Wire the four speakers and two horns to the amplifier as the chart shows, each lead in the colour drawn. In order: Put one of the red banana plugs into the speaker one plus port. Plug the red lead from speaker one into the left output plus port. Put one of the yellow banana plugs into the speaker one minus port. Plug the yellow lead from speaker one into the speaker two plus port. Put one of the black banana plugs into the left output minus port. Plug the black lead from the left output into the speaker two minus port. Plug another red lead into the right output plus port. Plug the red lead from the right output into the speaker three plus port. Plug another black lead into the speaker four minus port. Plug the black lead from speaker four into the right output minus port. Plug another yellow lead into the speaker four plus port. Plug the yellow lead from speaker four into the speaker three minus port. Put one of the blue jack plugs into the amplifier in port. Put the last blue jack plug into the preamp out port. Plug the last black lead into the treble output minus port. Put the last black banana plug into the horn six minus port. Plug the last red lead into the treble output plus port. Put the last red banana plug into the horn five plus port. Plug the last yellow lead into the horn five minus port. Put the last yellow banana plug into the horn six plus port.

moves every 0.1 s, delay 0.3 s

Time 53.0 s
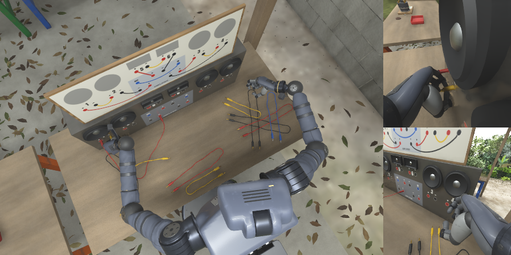C574 R576788385442581486439469573011t517529606i518565608m506543574r490540566l478540559e642769301 L393810327486582556584479551006t515467605i518437608m507454562r489457556l478458551e433777233

L527489475497526502500l501502503
L530495479496532502500m500500503r500500502l501501503e484486455
L534501483496534503500e485482458
L536506486497534503500r500500502e488481463
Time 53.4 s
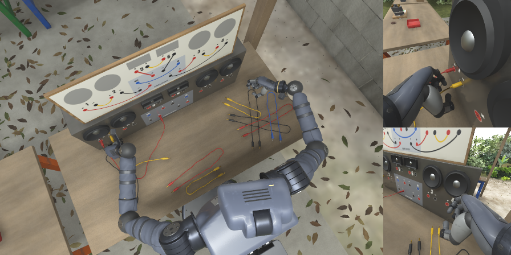C574 R576788385442581486439469573011t517529606i518565608m506543574r490540566l478540559e642769301 L402804316498583556594482529011t517471606i517434608m507457572r490459561l478461556e429776218

L538510488498534503500r500500502l500499501e490481469
L538512490498534503500r500500502
L538514492499533503500
L538516494499533504500r500501501
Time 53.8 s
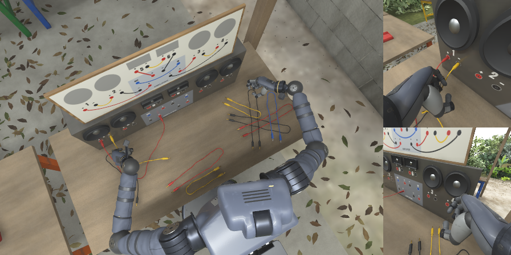C574 R575788385442581486439469573011t517529606i518565608m506543574r490540566l478540559e642769301 L416806310518586548598487486011t517472607i517434608m507457574r490459564l479462559e423768202

L537519495500533504500r500501501
L535520496500533504500
L532521497501532504500
L529520498501531503500
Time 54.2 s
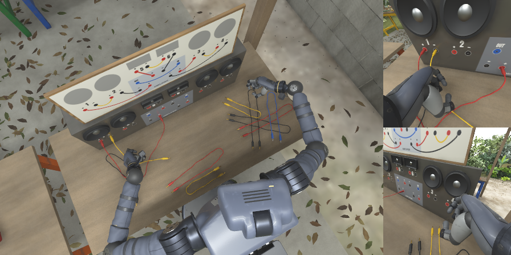C574 R575788385442581486439469573011t517529606i518565608m506543574r490540566l478540559e642769301 L434812306533588533580492441011t517472607i517434608m507457574r490460566l479461559e421763196

L525519499501530503500
L520518500502529503500
L516517501502526503500
L512516501502522502500
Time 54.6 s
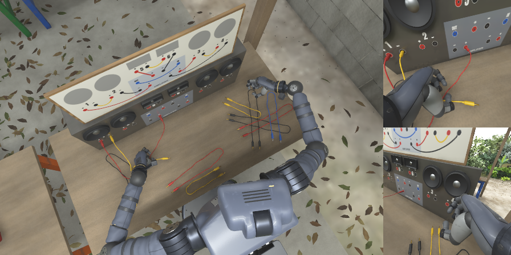C574 R576788385442581486439469573011t517529606i518565608m506543574r490540566l478540559e642769301 L449822304541590514540496408011t517472607i517434608m507457574r490460566l479461559e418760199

L508514500501514501500
L505512500501507501500
L503507500
L501502500500501500500
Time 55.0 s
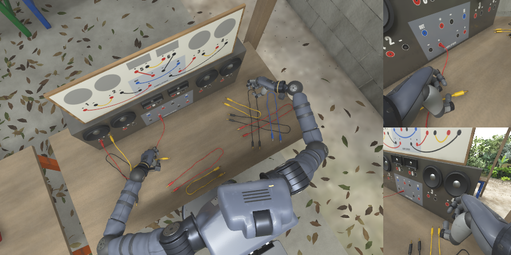C574 R575788385442581486439469573011t517529606i518565608m506543574r490540566l478540559e642769301 L454829304541591504510500400011t517472607i517434608m507457574r490460566l479461559e417759205

L500500500
hold
L500501500
L504507500500501500500
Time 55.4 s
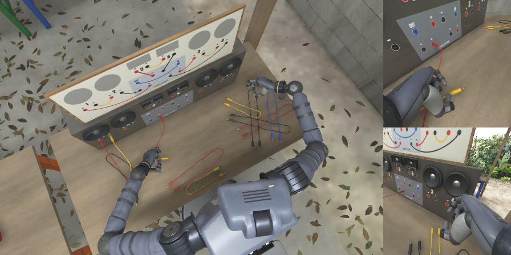C574 R576788385442581486439469573011t517529606i518565608m506543574r490540566l478540559e642769301 L455831304540591503507500400011t517472607i517434608m507457574r490460566l479461559e417760206

L509514500
L510517500e504508506
L509515500e504507505
L504511501
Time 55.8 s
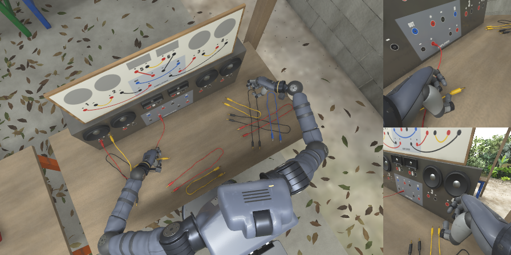C574 R576788385442581486439469573011t517529606i518565608m506543574r490540566l478540559e642769301 L457834304540591502506500400011t517472607i517434608m507457574r490460566l479461559e418762207

L502509500
L500506500
L500503500
hold
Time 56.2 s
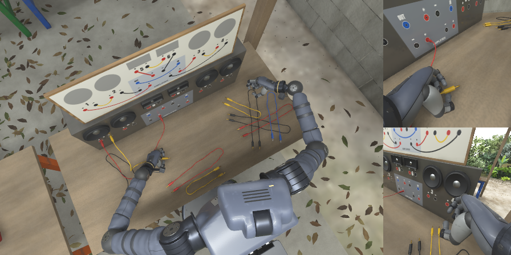C574 R576788385442581486439469573011t517529606i518565608m506543574r490540566l478540559e642769301 L459839304540591502506500400011t517472607i517434608m507457574r490460566l479461559e419764209

L500502500500501500500
hold
hold
L500500499t500496500i501504500
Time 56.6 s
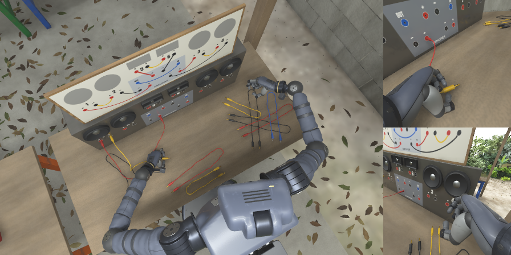C574 R576788385442581486439469573011t517529606i518565608m506543574r490540566l478540559e642769301 L459840304540591502505500400011t517472606i517434608m507457574r490460566l479461559e420765209

L500499499t500495500i501505500
Li501505500
Li500505500
Li500505500
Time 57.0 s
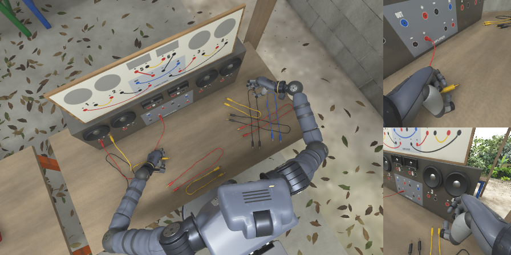C574 R576788385442581486439469573011t517529606i518565608m506543574r490540566l478540559e642769301 L459840304540591502505500400009t518470606i518436608m507457574r490460566l479461559e419764209

Lt500498500i500505500
Lt500497500i500501500
Lt501492496i502508495m500500499r500500499l500500499
Lt502483489i504516488m500500497r500500497l500500497
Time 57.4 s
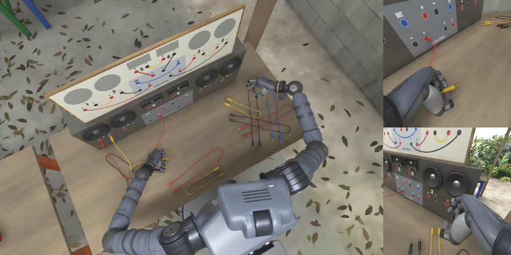C574 R576788385442581486439469573011t517529606i518565608m506543574r490540566l478540559e642769301 L459840304541591502505500400003t518467606i518442608m507457574r490460566l479461559e419764209

Lt503477484i505523482l501500497
Li505522483m500500497r500500497
Lt503477485i505524483m500500497r500500497l501499498
L500499500t503477484m500500497l501499498
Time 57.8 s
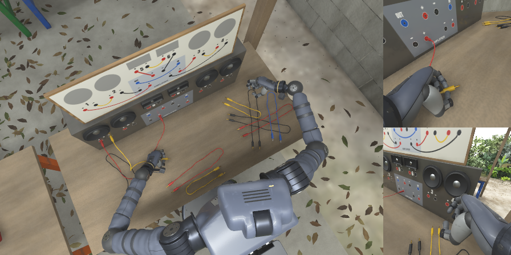C574 R576788385442581486439469573011t517529606i518565608m506543574r490540566l478540559e642769301 L459840304541591502505500400000t518464605i519443607m507457571r490460564l479461557e419764209

L499494500500499500500m500500497r500500497l500500498
L499489500500497500500i505524481m500500497r500500497l500500498
L498485499499492500500
L497483499498487499500m500500497r500499498l500499498
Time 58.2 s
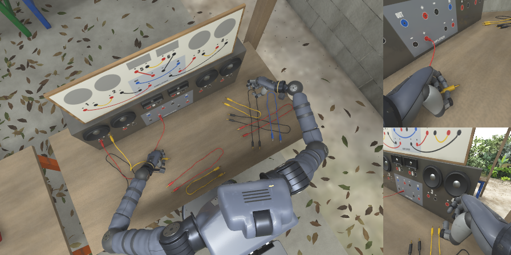C574 R576788385442581486439469573011t517529606i518565608m506543574r490540566l478540559e642769301 L459839304541591502506500400000t518464606i519444609m507456568r490460561l479460555e419764208

L495482499498481499500
L493481499498476499500
L491480499498473498500m500499499r500499499l500499499
L488480499498471498500
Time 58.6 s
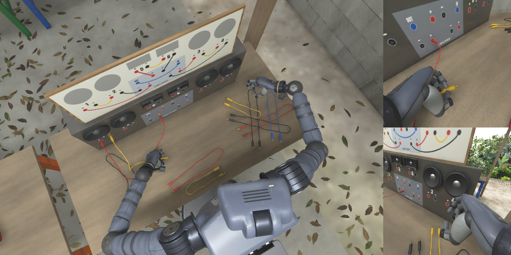C574 R576788385442581486439469573011t517529606i518565608m506543574r490540566l478540559e642769301 L458833304541591506520498402000t518464606i519444609m507456565r490460558l479459553e421765203

L484480500498469498500
L482481501498467497500m500499499r499499499
L480483502498467497500
L479485504499467497500
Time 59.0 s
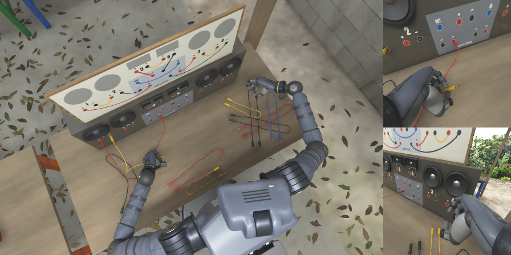C574 R576788385442581486439469573011t517529606i518565608m506543574r490540566l478540559e642769301 L452823304537590522562494422000t518464606i519444609m507456563r490459557l478458551e427771197

L478486506499467497500e516519517
L477488508499467497500e515518523
L476489511500467497500
L476491513500467496500
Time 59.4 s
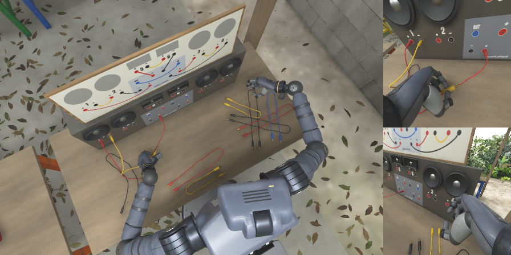C574 R576788385442581486439469573011t517529606i518565608m506543574r490540566l478540559e642769301 L444817306528589535589490455000t518464606i519444609m507455562r490458556l478458551e434779200

L476493515500467496500
L475495518501467497500e516511544
L475497523501468497500e515506548
L475499526502470498500e514502550
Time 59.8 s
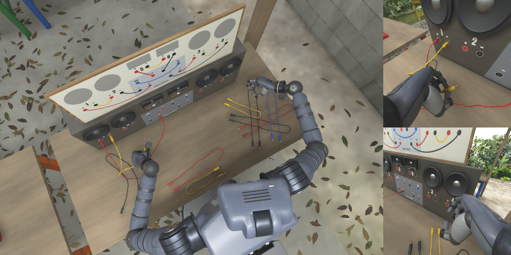C574 R576788385442581486439469573011t517529606i518565608m506543574r490540566l478540559e642769301 L431812312511588546598484509000t518464606i519444609m507455562r490458556l478458551e441786214

L476501530501479499500e509496545
L477503531500489499500e503492538
L483502524500496500500e500492526
L490502515e500494514
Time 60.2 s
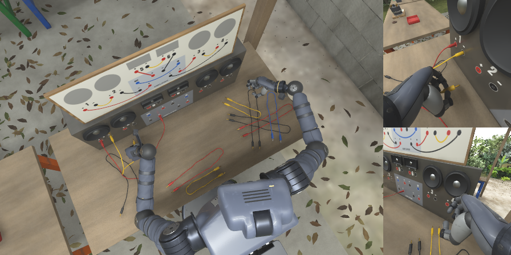C574 R576788385442581486439469573011t517529606i518565608m506543574r490540566l478540559e642769301 L421811321494587549587480545000t518464606i519444609m507455562r490458556l478458551e447787234

L496501506e500497506
L499500502501500500500e500499501
hold
hold
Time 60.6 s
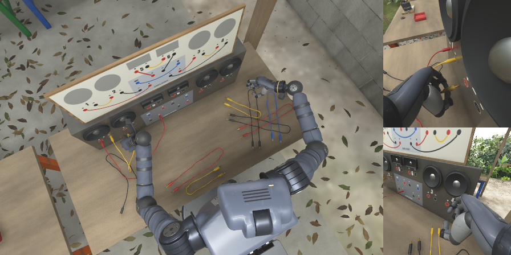C574 R575788385442581486439469573011t517529606i518565608m506543574r490540566l478540559e642769301 L414812330492587548584480551000t518464606i519444609m507455562r490458556l478458551e447784242

L500500499
L499499500500501500500
L498497501500504501500
L497497503501504501500
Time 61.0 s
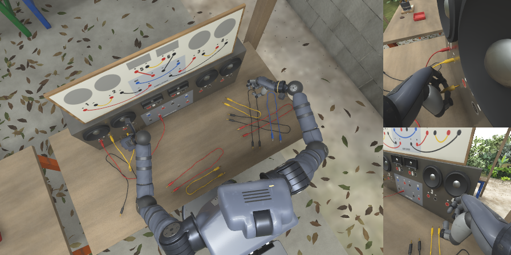C574 R576788385442581486439469573011t517529606i518565608m506543574r490540566l478540559e642769301 L414812330492587549584479551000t518464606i519444609m507455562r490458556l478458551e447784242

L497499504501502500500
L497500505i506524480r500499499
L497499505
L498499505501500501500
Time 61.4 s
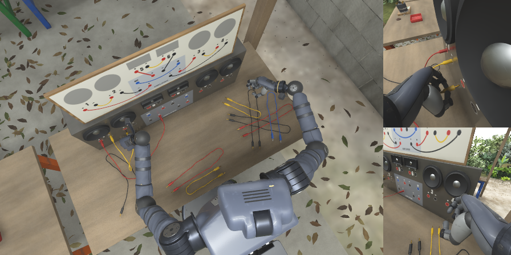C574 R576788385442581486439469573011t517529606i518565608m506543574r490540566l478540559e642769301 L413811331493586550586479547000t518464606i519444609m507455562r490458556l478458551e446784241

L498497504503500502500
L498497503504499502500
L498497502
hold
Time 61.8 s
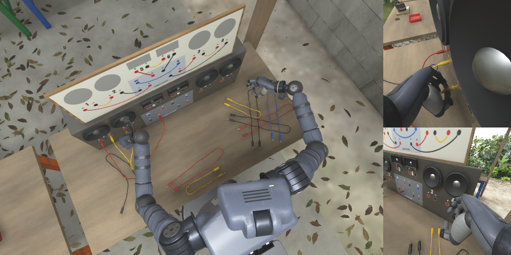C574 R576788385442581486439469573011t517529606i518565608m506543574r490540566l478540559e642769301 L412811333492585551586480547000t518464606i518444609m507455562r490457556l478458551e446784243

hold
hold
hold
L499497503502498501500t505475481i507526477
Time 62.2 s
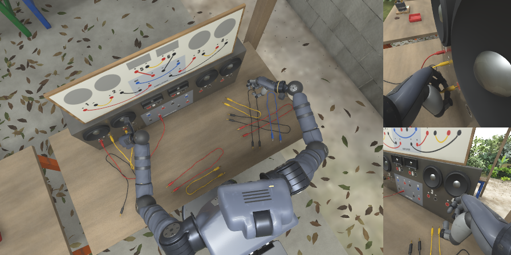C574 R575788385442581486439469573011t517529606i518565608m506543574r490540566l478540559e642769301 L412811334491584553586479547000t517464606i518444609m507455562r490457556l478458551e446784242

L498496505504496502500t505473479i507527475
L498496507504495502500t506472478i508528474
L497496509504495502500
L496497509502495502500i508528473
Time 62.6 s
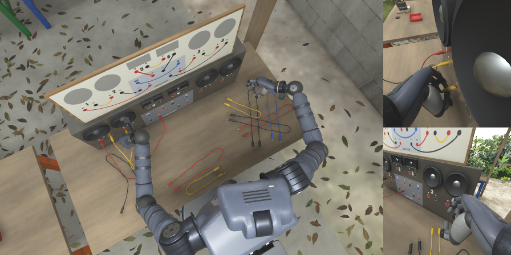C574 R576788385442581486439469573011t517529606i518565608m506543574r490540566l478540559e642769301 L412810334488583555584479550000t516464606i518443609m507455562r490457556l478458551e447784243

L496496510501496501500
L495496510
L494497510
Lt507472477i508530474
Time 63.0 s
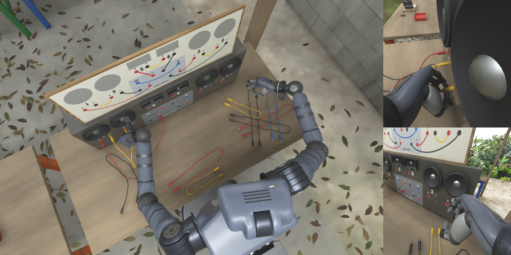C574 R576788385442581486439469573011t517529606i518565608m506543574r490540566l478540559e642769301 L411810336483582555581480555000t515462605i518442608m507455562r490457556l478458551e449784246

hold
hold
hold
hold
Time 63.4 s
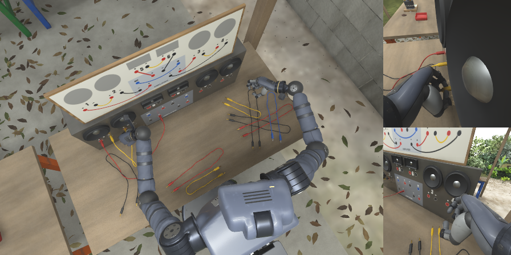C574 R576788385442581486439469573011t517529606i518565608m506543574r490540566l478540559e642769301 L411810337483582555581479555000t515462605i518441608m507455562r490457556l478458551e449783247

L498498503500501501500t507473478i507530476
L499499501500503500500t506478484i506526481m500501502r500500501l500501501
L500499500500503500500t504493494i502512492m500502507r500503503
L501500499500503500500t503506502i500496499m500501507r500502506l501503505
L501500499t502510501i499493499m500502508r500502509l501502507
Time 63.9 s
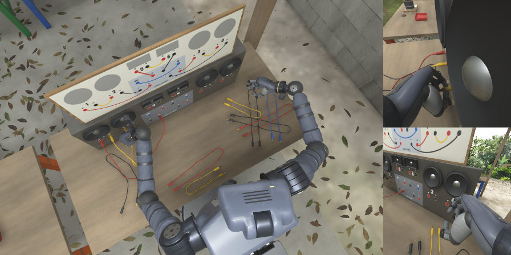C574 R576788385442581486439469573011t517529606i518565608m506543574r490540566l478540559e642769301 L411810337485582555582479553000t515462605i518442608m507455564r490457556l478459552e449783247

L502499498t502511502i499491500m499500505
L503496493t500507501m499500504
L504492486500502500500t500502500i500498500l500500502e494503486
L506488477499511500500t500499500i500501501e487503471
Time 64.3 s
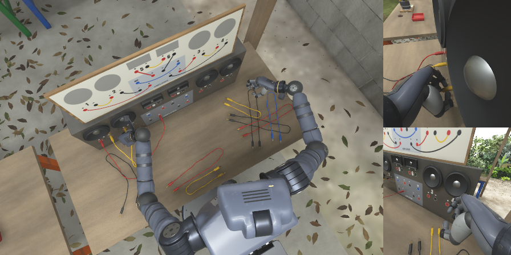C574 R576788385442581486439469573011t517529606i518565608m506543574r490540566l478540559e642769301 L411810337486582556583480551009t518471606i518435607m507457572r490460565l479461558e448784245

L508488471498520500500i500502500e481502459
L510491474497528501500
L511495482496534501500
L512499488495536501500
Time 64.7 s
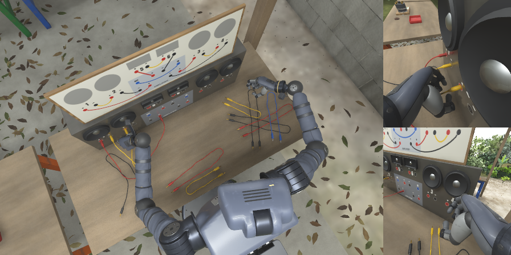C574 R576788386442581486439469573011t517529606i518565608m506543574r490540566l478540559e642769301 L414805328494582556590480538012t518472607i517434608m506457574r490460566l478461560e443785234

L513502492494536502500
L515503494494535503500e478482477
L516504494494535504500e479481482
L516505494495535505500e481482485
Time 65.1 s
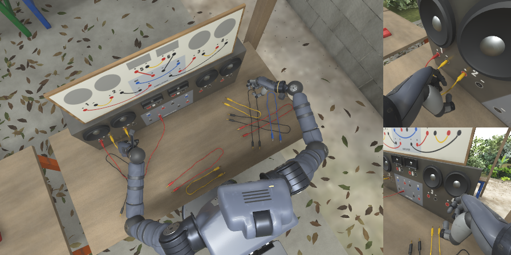C574 R575788385442581486439469573011t517529606i518565608m506543574r490540566l478540559e642769301 L420805322519587546598484490011t518472607i517434608m506457574r490460566l478461560e434781218

L516507494495535505500e484483488
L515508493496534505500e486483490
L513509492498534506500e487483490
L512509489499533505500
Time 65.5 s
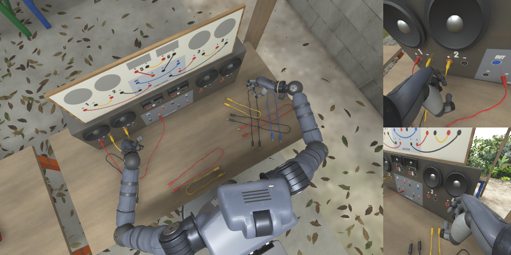C574 R576788385442581486439469573011t517529606i518565608m506543574r490540566l478540559e642769301 L429808318532592522578488438011t518472607i517434608m506457574r490460566l478461560e426773212

L510509486499533505500
L508509483500532504500
L506508481501531503500
L503508479501530501500
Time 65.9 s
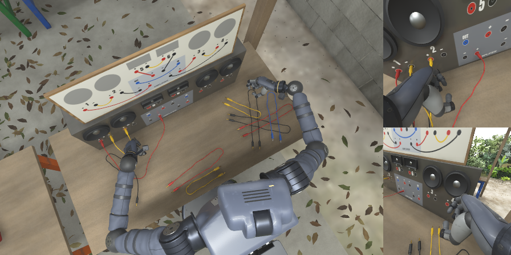C574 R576788385442581486439469573011t517529606i518565608m506543574r490540566l478540559e642769301 L433811313532595506545491411011t518472607i517434608m506457574r490460566l478461560e421766208

L501508477501529500500
L500507474501528500500
L499507472501528499500
L497507469501528498500
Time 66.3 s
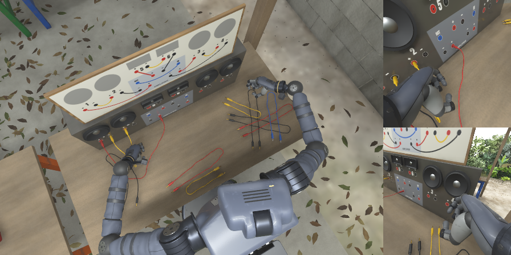C574 R576788385442581486439469573011t517529606i518565608m506543574r490540566l478540559e642769301 L435815302529596492497493400011t518472607i517434608m506457574r490460566l478461560e417760203

L495507467501529497500
L493508465500530496500
L492508463499531496500
L491507462498532497500
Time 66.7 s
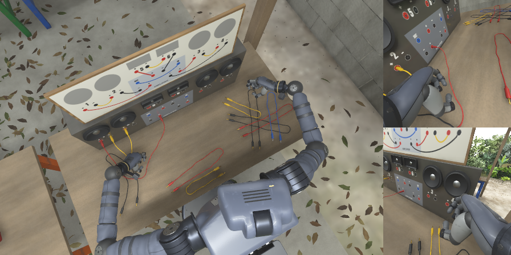C574 R576788385442581486439469573011t517529606i518565608m506543574r490540566l478540559e642769301 L433819288526595482456495410011t518472607i517434608m506457574r490460566l478461560e416756200

L491507462498533497500
L491508462497534497500
L492509464497535497500
L493510468497535498500
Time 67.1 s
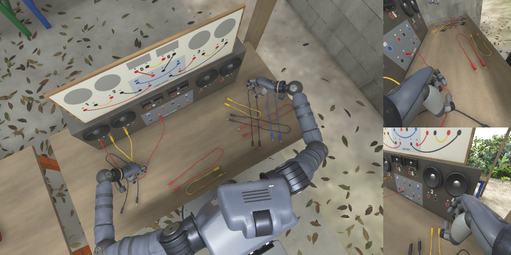C574 R575788385442581486439469573011t517529606i518565608m506543574r490540566l478540559e642769301 L429822271519593469420497440011t518472607i517434608m506457574r490460566l478461560e416756200

L494510471497535498500
L496511476498535499500
L498511482499532499500
L499512489499523500500
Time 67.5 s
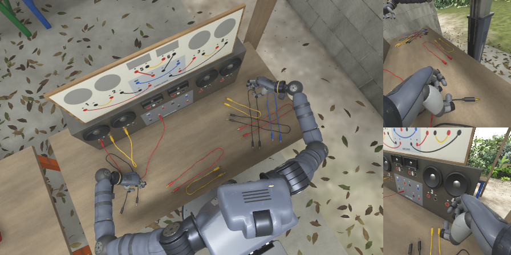C574 R575788385442581486439469573011t517529606i518565608m506543574r490540566l478540559e642769301 L425826257504592460401499487011t518472607i517434608m506457574r490460566l478461560e416758205

L500511494500513500500
L500507498
L500502499
L500500500
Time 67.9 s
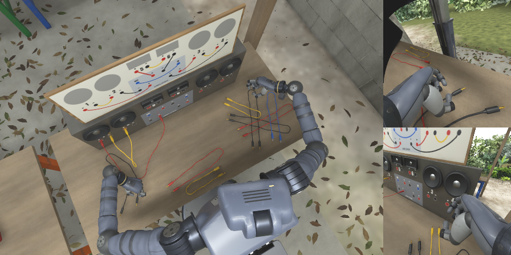C574 R576788385442581486439469573011t517529606i518565608m506543574r490540566l478540559e642769301 L425830253493591460401500516011t518472607i517434608m506457574r490460566l478461560e417760208

hold
L500501499
L499507496500495500500
L497514492500490500500
L496516490500490500500
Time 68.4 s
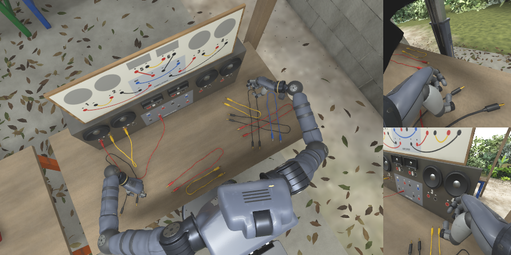C574 R576788385442581486439469573011t517529606i518565608m506543574r490540566l478540559e642769301 L425831253493591460401500517011t518472607i517434608m506457574r490460566l478461560e417760209

L497516491500493500500
L499512495
L500508499
L500505501
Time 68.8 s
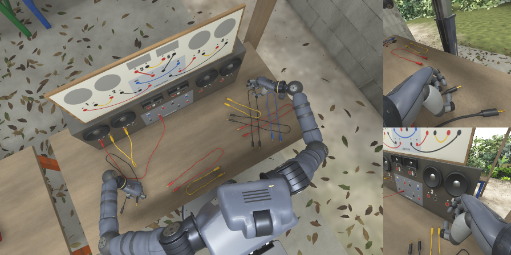C574 R575788385442581486439469573011t517529606i518565608m506543574r490540566l478540559e642769301 L423838249499591459400500503011t518472607i517434608m506457574r490460566l478461560e418761206

L500503500
L500502500
Lt499500500
Lt499500500
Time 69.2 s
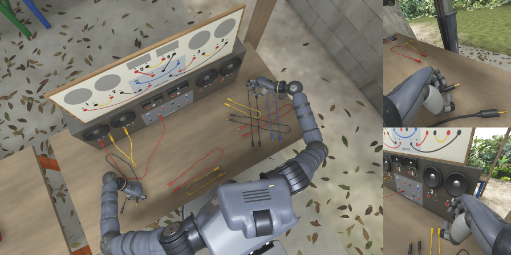C574 R576788385442581486439469573011t517529606i518565608m506543574r490540566l478540559e642769301 L423840249499591459400500503011t518472607i517434608m506457574r490460566l478461560e418762206

hold
Lt499496500i500504500
L500500500t500495500
L500499500i501505500
Li501505500
L500499499i501505500
Lt499499500i500505500
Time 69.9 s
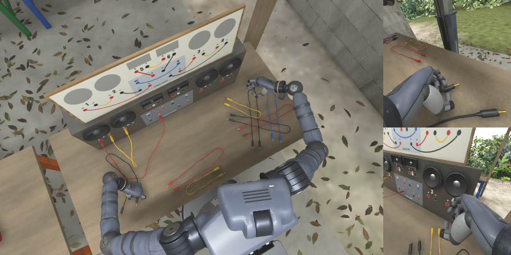C574 R575788385442581486439469573011t517529606i518565608m506543574r490540566l478540559e642769301 L423840249498591459400500503005t518467606i518438608m506457574r490460566l478461560e418762206

Lt499498500i500505500
Lt500501500i500501500
Lt501491495i502509494m500500499r500499499l501500498
Lt503482489i504517488m500500497r500500497l501500497
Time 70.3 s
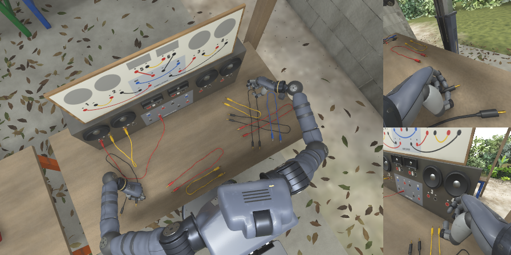C574 R576788385442581486439469573011t517529606i518565608m506543574r490540566l478540559e642769301 L424840249498591459400500503002t517466607i518443608m506457574r490460566l478461560e418762206

Lt504476484i505521483
Lt503477485m500500497r500500497l501500497
Lt503476484i505522483m500500497r500500497
Lt502480488i504520487m500500497l501499497
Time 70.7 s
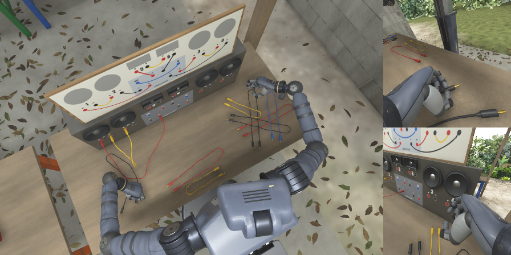C574 R575788385442581486439469573011t517529606i518565608m506543574r490540566l478540559e642769301 L423840249498591459400500503000t518465605i519444607m506457571r490460564l479461557e418762206

Lt501484491i503517490m500500497r500500497
Lt501488493i503513492m500500497l500500498
Lt501489494i502512493m500500497r500499497l500500498
Lm500500497l500500498
